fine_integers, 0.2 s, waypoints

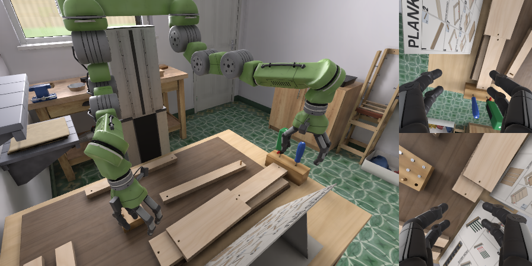R 562 -268 179, 16 11 -98, 81 55 20, 64, tips 18 -40 147, 18 40 147, -18 40 147, -18 -40 147. L 707 254 289, 0 0 -100, -98 -21 0, 89, tips 18 52 147, 18 -52 147, -18 -52 147, -18 52 147. Base. Camera 963 -342 700, -70 49 -52, 58 82 -1
56198,-26768,17881,14232,26796,2631,6355,1849,-3969,14688,1842,3985,14714,-1842,3950,14696,-1842,-3968,14715,70675,25368,28883,-24351,19777,-11,8853,1842,5241,14693,1842,-5212,14670,-1842,-5244,14677,-1842,5223,14671,0,0,0

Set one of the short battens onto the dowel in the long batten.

54725,-33332,17467,23654,19899,1954,6315,1849,-3923,14682,1842,4020,14716,-1842,3984,14699,-1842,-4001,14718,70644,25386,28898,-24233,19908,-60,8897,1842,5256,14692,1842,-5245,14667,-1842,-5202,14662,-1842,5255,14669,-28,45,2
